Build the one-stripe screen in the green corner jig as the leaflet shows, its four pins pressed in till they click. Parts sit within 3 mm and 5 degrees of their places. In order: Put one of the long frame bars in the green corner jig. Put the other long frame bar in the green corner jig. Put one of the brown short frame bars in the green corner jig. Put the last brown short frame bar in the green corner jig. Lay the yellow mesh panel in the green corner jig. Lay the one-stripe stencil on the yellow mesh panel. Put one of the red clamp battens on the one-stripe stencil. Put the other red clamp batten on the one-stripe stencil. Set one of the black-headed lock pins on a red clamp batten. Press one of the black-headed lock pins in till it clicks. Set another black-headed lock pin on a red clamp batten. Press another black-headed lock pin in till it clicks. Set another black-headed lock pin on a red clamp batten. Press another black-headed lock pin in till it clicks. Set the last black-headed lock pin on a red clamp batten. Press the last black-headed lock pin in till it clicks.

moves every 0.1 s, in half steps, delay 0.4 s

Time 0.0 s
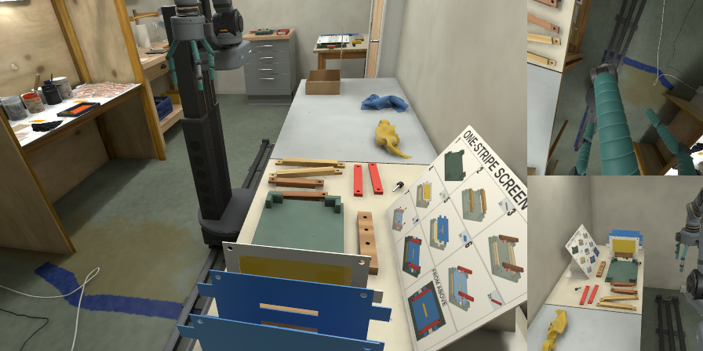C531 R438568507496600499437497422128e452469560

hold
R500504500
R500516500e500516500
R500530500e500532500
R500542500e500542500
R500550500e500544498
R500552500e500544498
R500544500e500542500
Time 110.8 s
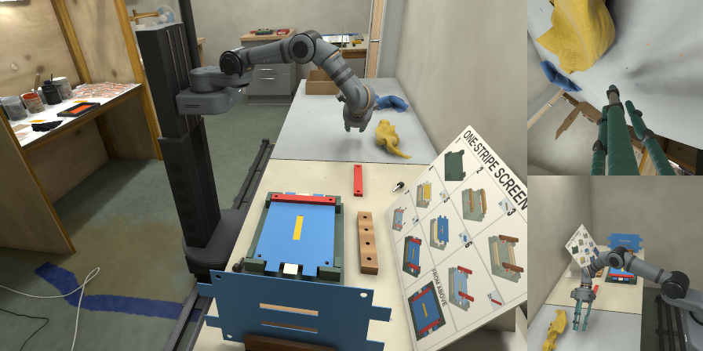C531 R580632541519564574484577438042e526548510

B501433500
B501433500
B500435500
B501437500
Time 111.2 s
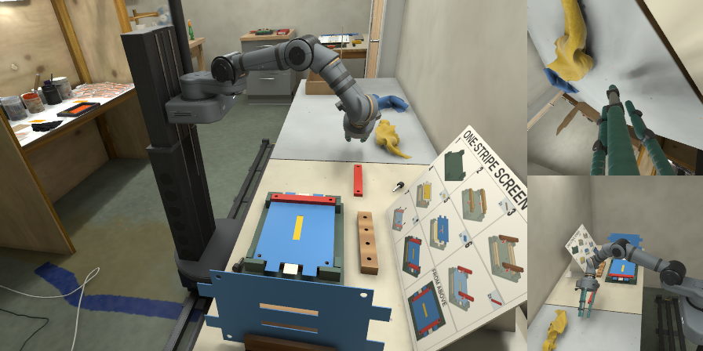C531 R575632519519564575484577438041e520548484

B501442500
B500448500
B500455500
B501464500
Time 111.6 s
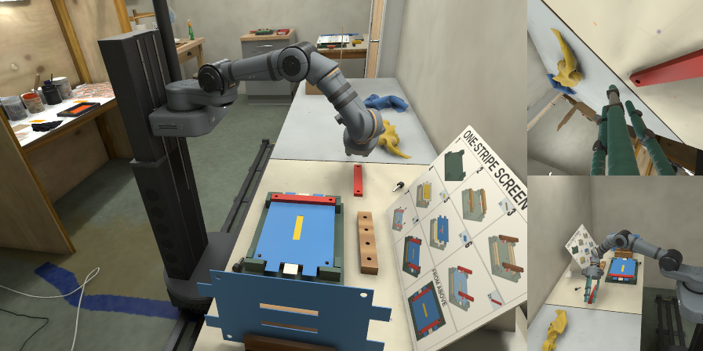C531 R568632490519564575484577438041e515548456

B501474500
B500484500
hold
hold
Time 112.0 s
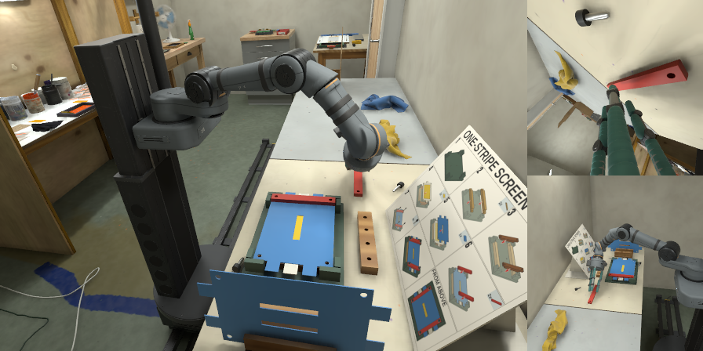C531 R563632467519564575484577439042e510548436

hold
hold
hold
R503510505
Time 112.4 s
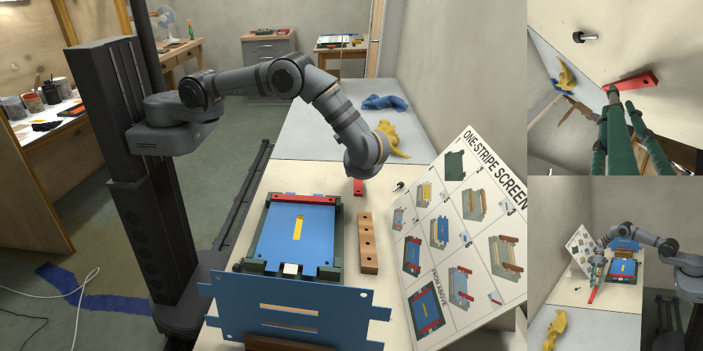C531 R563632463519564575484577438042e509548432

R506520512500500502500
R508530518
R510534521
R506528520
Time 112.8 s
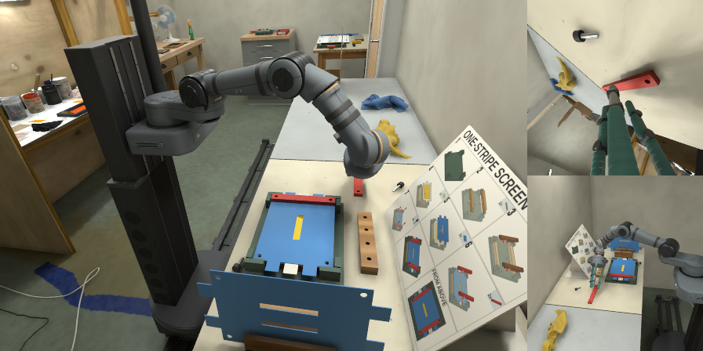C531 R563633463519564575484577438041e510548432

R503516513498500500479
R501508504
hold
R500502500
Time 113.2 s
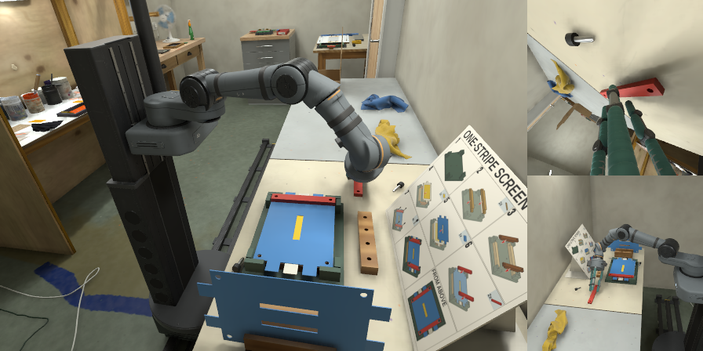C531 R564638467518564575483577438041e512553434

hold
hold
hold
hold
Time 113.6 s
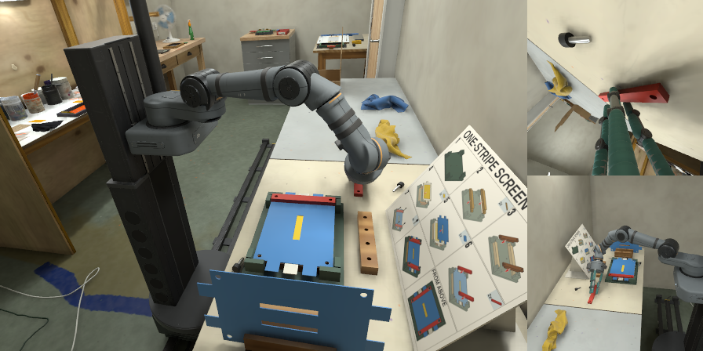C531 R565640468518565574483576438031e512553435

hold
hold
hold
R502500502
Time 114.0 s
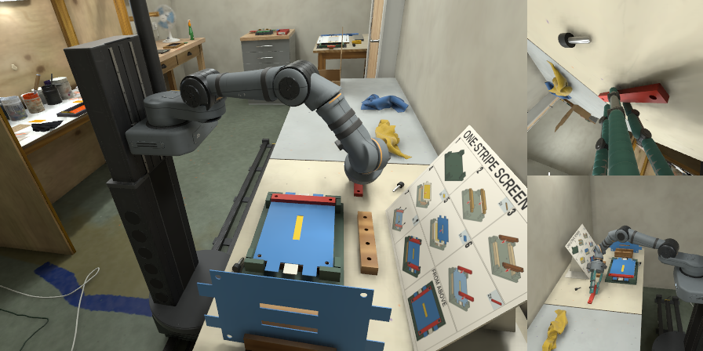C531 R565640468518565574483576438030e512553435

hold
hold
hold
hold
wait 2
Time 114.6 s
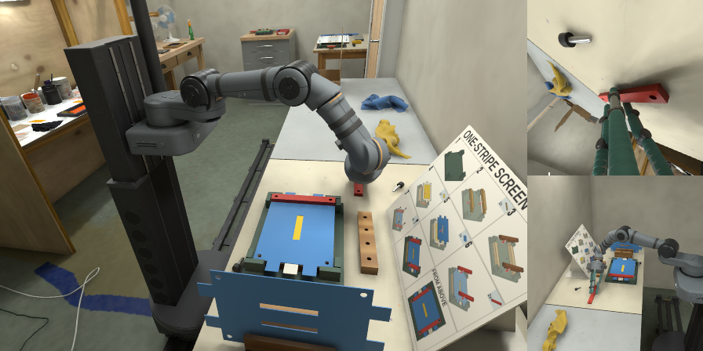C531 R565640469518565574483576438030e513553435

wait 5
R500488500
R498472500
R497448497
R494434490500504500500
R480442471502514500500
R466458451502524500500
R453478428502534500500
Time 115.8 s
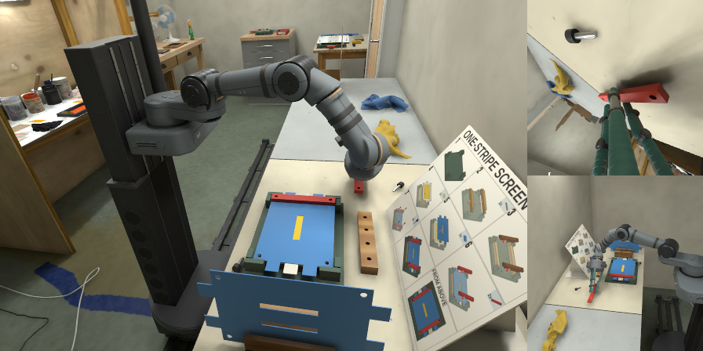C531 R565634468519565574483576437030e512548436

R443494415500540500500
R438500410500544498500
R435502407500544500500
R435502407502544500500
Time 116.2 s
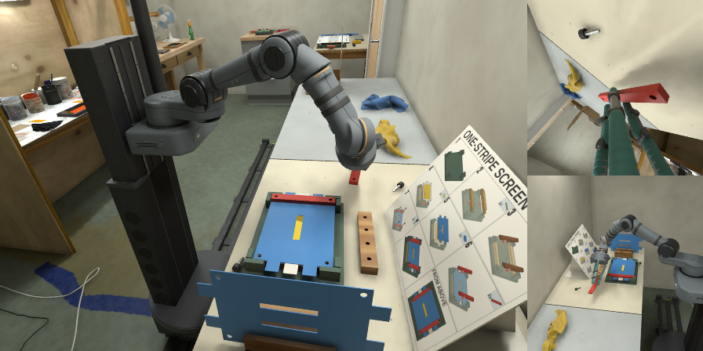C531 R556625456535565568470576443030e502533430

R437502408500544500500
R437502408500544500500
R437502408500544502500
R437502408500544502500
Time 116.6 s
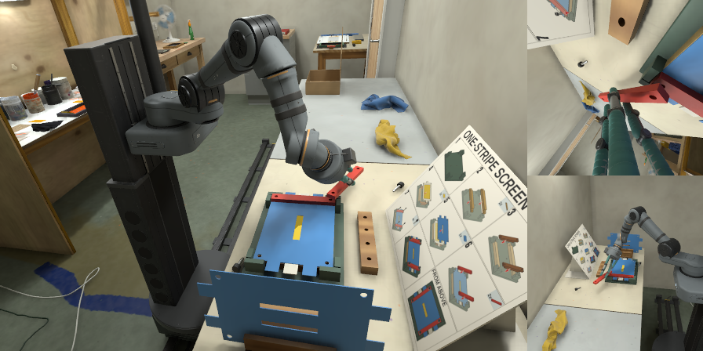C531 R544625438554564555455577454030e487526419

R437502408500544500500
R437502406500546500500
R437502406500546500500
R437502408500544500500
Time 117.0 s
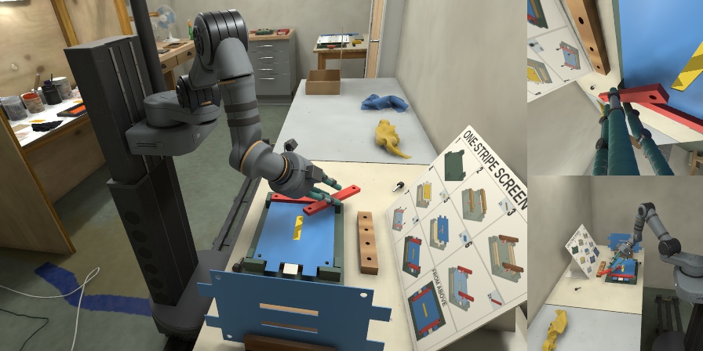C531 R530625417569564533442577472030e471523411

R437502408500544500500
R438504412500544502500
R443504417500540502500
R458506439500528502500
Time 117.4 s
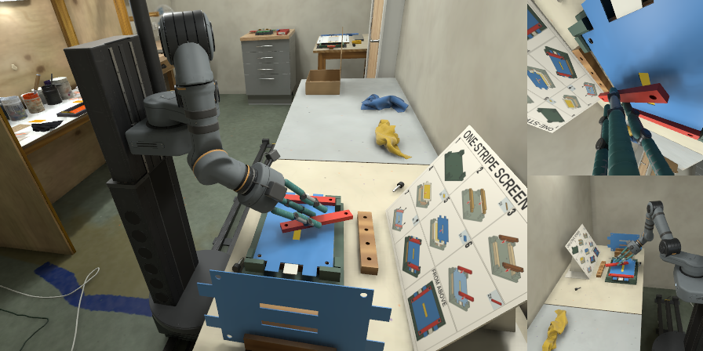C531 R516626397577564508437577493030e456522406

R475508464500518500500
R491506484
hold
R500500502
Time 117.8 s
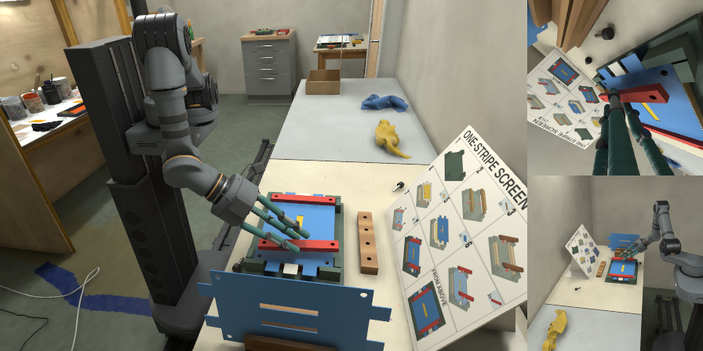C531 R503627379575564486437577512030e448522405

hold
hold
hold
hold
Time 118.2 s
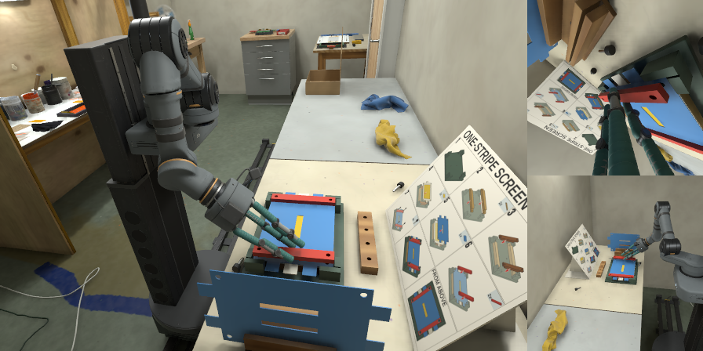C531 R503628378575564484437577514030e447523404

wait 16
R500504500
R500508502
R498512502
R498516502
R500514500
R500512500
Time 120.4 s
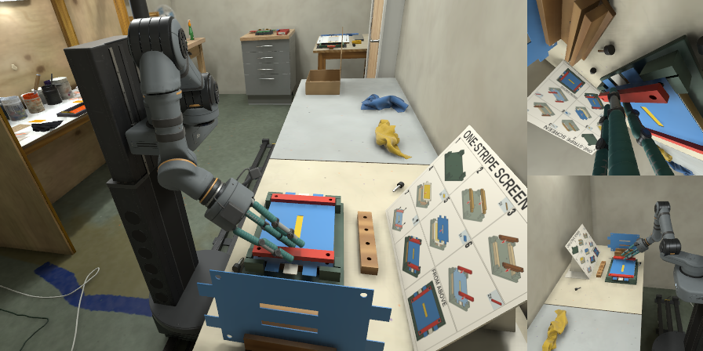C531 R503628378575564484437577514030e447524404

hold
hold
hold
hold
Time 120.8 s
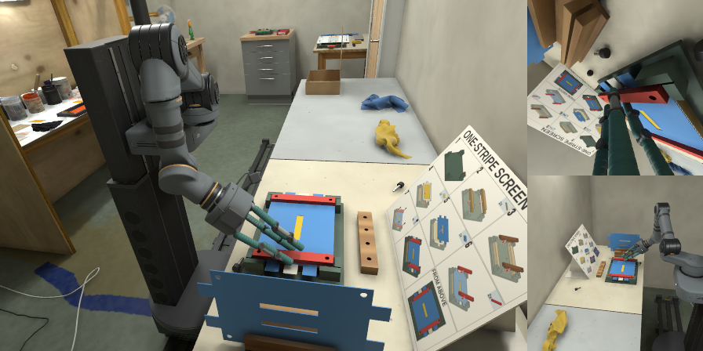C531 R503631378575564484437577514030e447526403

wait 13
R498502498500500502510
R498502498500500502508
hold
R500502500
R500496500
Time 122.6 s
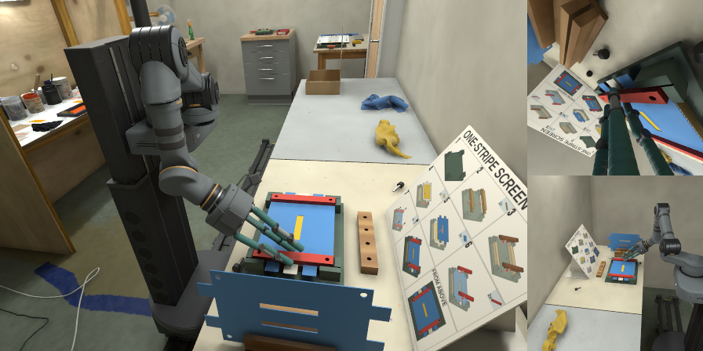C531 R502632378575564484437577514031e447527403

R498484502
R491468502
R485452503500504498500
R477452503507508497469
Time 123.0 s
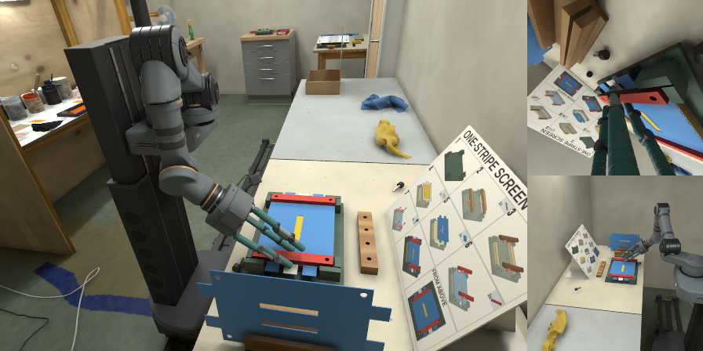C531 R502631378575564484437576514038e447526403

R467466503517510496500
R456484502530512495500
R449502501543512493500
R444512502548510497500
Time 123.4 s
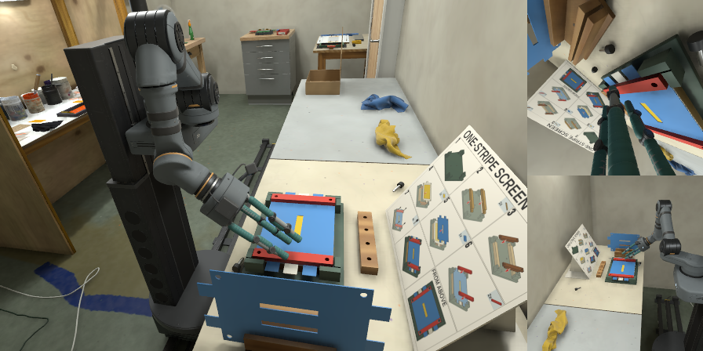C531 R499623379575564483438577517036e444518407

R444516504547508502500
R444516504543506508500
R443516506542504512500
R441516505539504517500
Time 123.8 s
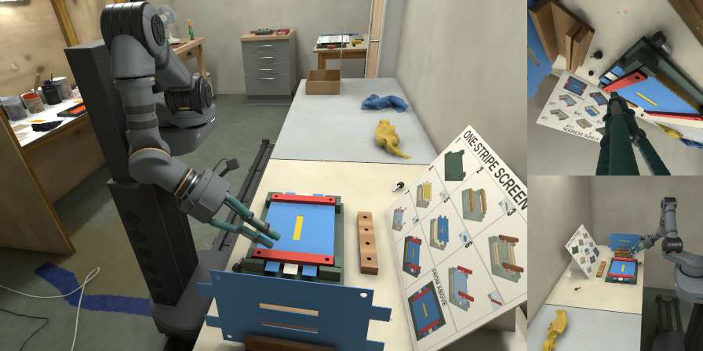C531 R487622379575566496443568547005e434518402

R442518503535502524500
R446520504533498528500
R455524506528498529500
R470530507521496525500
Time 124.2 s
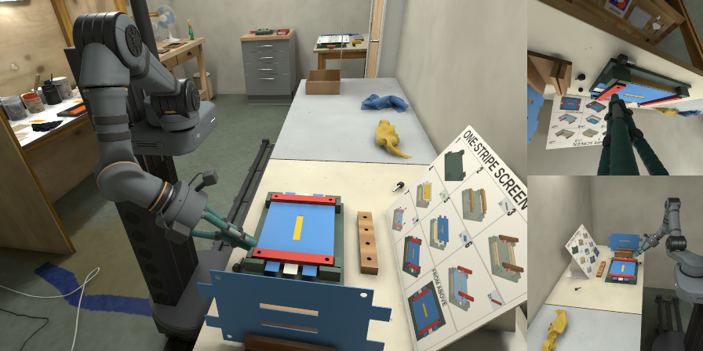C531 R476625380570570513440548564005e427520396

R487536511516494518500
R497534512512496511500
R504526509505496503500
R505514505502498500500
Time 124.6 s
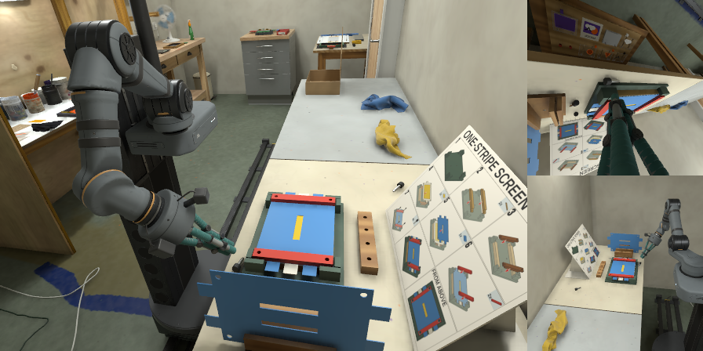C531 R467630381555578529432521571005e427523392

hold
R502500500
hold
hold
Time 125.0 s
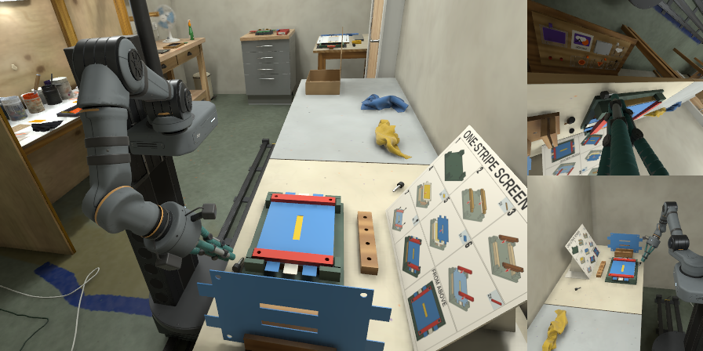C531 R467636383551578536430514570005e429529389

R504504501
R507510504
R513516507
R515520507498500498500
R515518507
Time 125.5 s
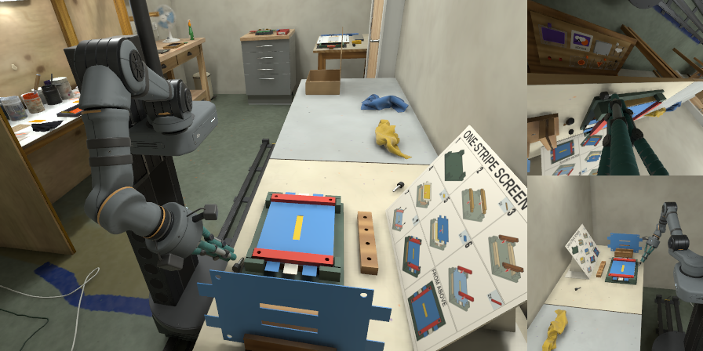C531 R467636383551579536430514570005e429529389

R511514505
R502508492
R493502478
R488502464
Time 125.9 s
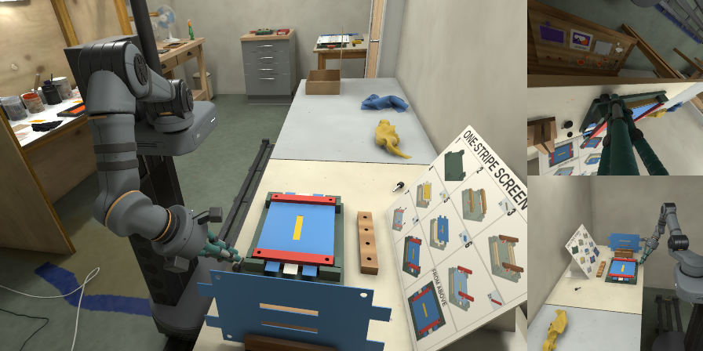C531 R470639384551578535430515570005e431531388

R486504462
R487506466
R490506471
R492506482
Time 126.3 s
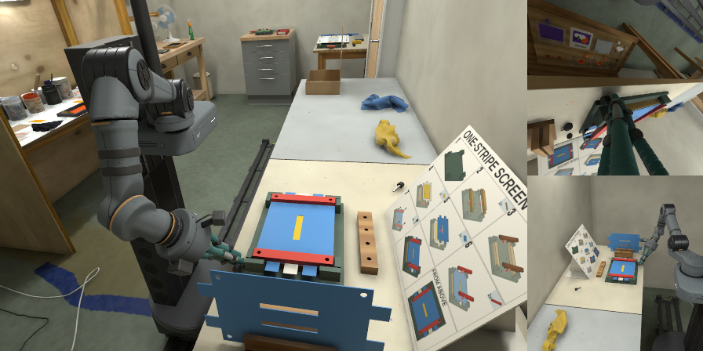C531 R470640382552578536430515570003e431533387

hold
hold
hold
R497500493
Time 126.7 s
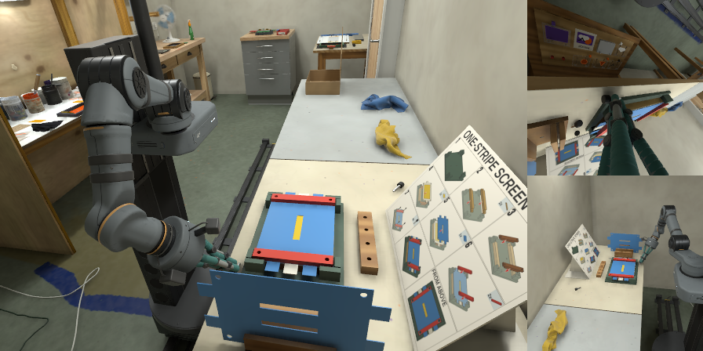C531 R468640377552578536430515569003e429536385

R497492493497498503500
R497484493490488506500
R499480494479476512528
R500486492466458521500
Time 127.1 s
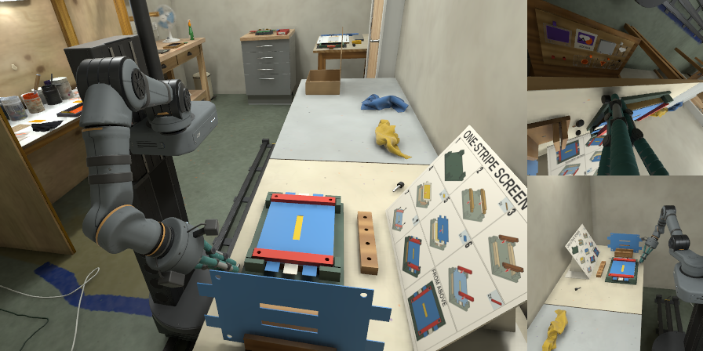C531 R468640376551578535429515569005e429535385

R498494489457442525500
R499498485457434527500
R498498483459434526500
R498498483464438523500
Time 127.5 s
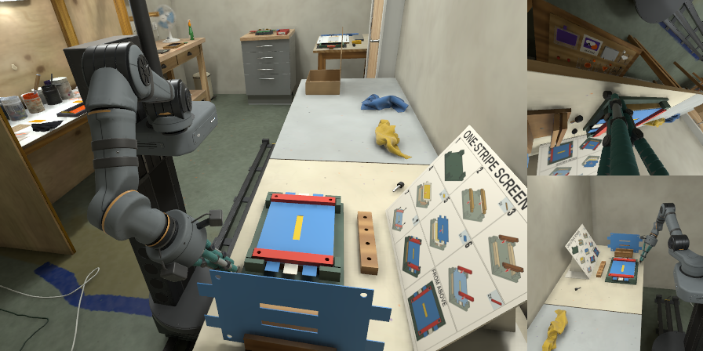C531 R468637375538587531417518553011e436528390

R500498484469444520500
R501498488476458515500
R500498492486472509500
R499500496
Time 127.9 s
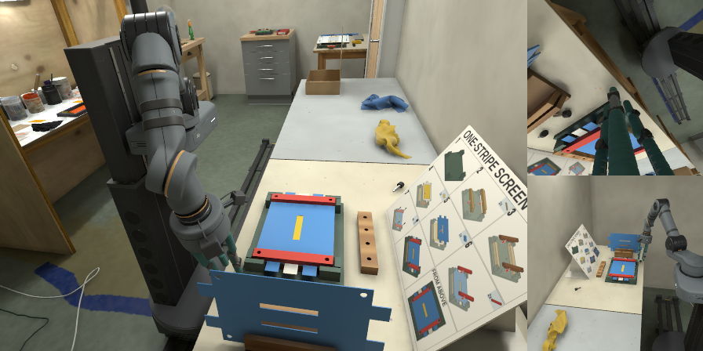C531 R467636372510598514401510503033e449519399

R500500498498496502500
hold
hold
R502508502502502498500
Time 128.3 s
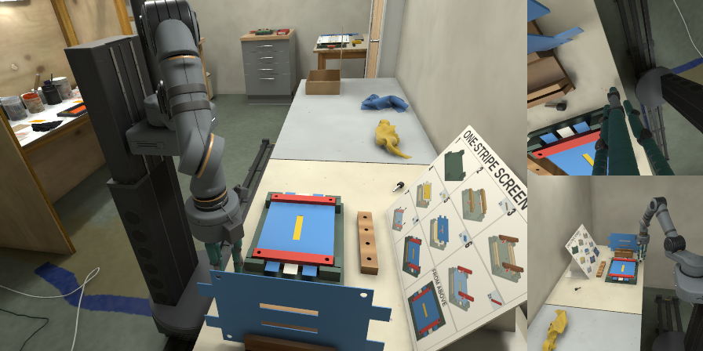C531 R467636370501600503402502480033e454517404

R503516505
R503522503
R505526503500500498500
R503520503
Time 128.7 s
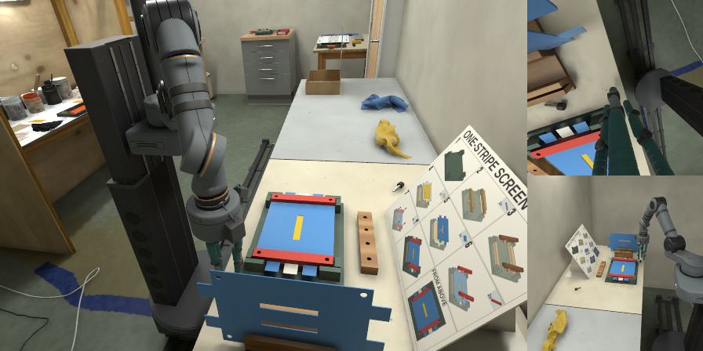C531 R468636370501600503402502480033e454517403

R500512502
R500508500
R500506500500500500477
hold
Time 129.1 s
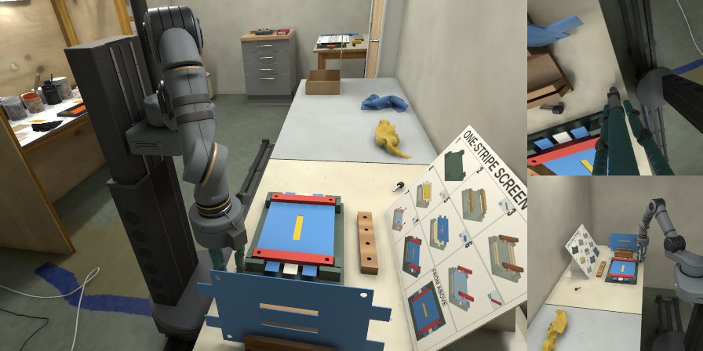C531 R468641371502600504402503480033e455520401

R500502500
hold
hold
hold
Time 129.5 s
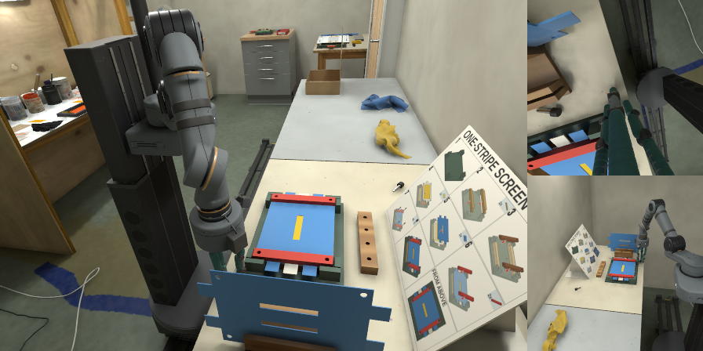C531 R468643371502600504402503480025e455521401

hold
hold
hold
R500490500
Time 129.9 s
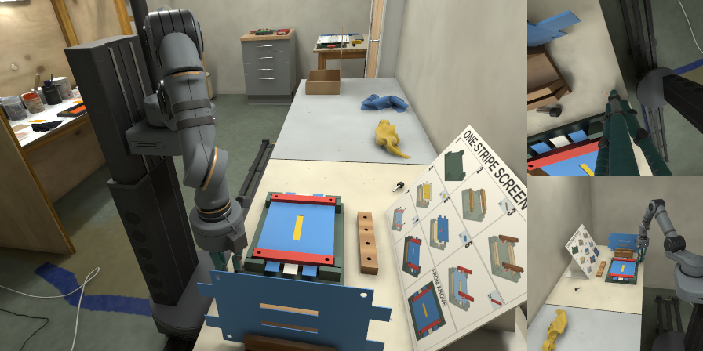C531 R468643371502600504402503480021e455521401

R498476498
R498454498496502499500
R498440498493506496500e480454532
R502444502495518495500e479458530
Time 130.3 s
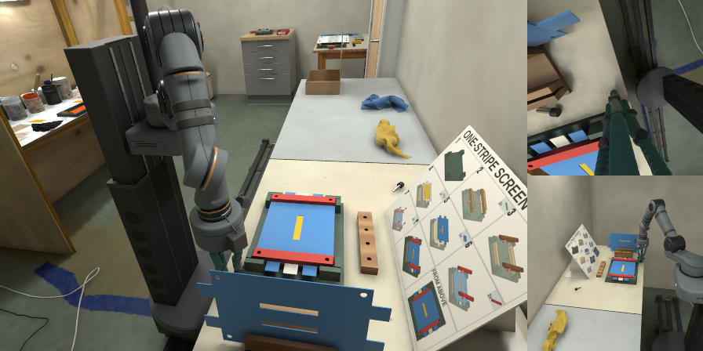C531 R468641371502600503402503480020e455520401

R503456503501534494500
R507476506510550492500
R510488509514562491500
R510492509519568490500
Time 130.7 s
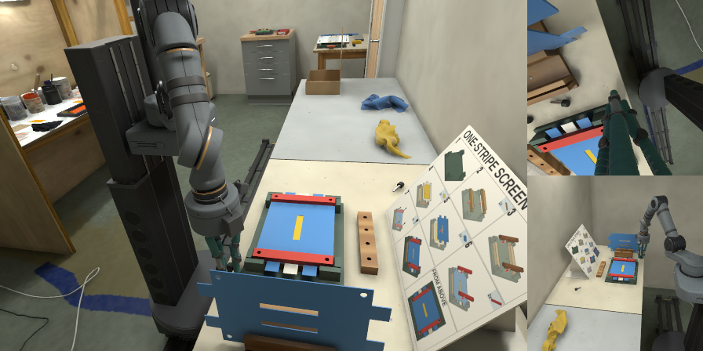C531 R468631370505600499401505486020e452512407

R510492509521570490500
R508494508523570491500
R508494510525570491500
R510492509527570492500
